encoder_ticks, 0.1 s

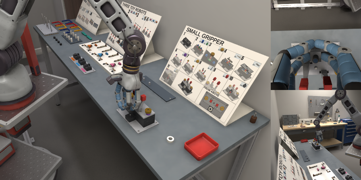R joints -19 30 115 -8 43 -122, 715 130 82, -9 -13 -99, -84 54 1, 0, tips 18 -8 143, 18 4 142, -18 17 146, -18 -19 146. Torso joints 439. Camera 1030 -471 619, -34 75 -56, 91 41 0
1829,2392,3353,1956,2536,660,0,18,-8,143,18,4,142,-18,17,146,-18,-19,146,439

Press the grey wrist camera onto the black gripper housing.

1829,2391,3353,1956,2536,661,0,18,-5,141,18,-1,139,-18,-4,137,-18,1,138,439
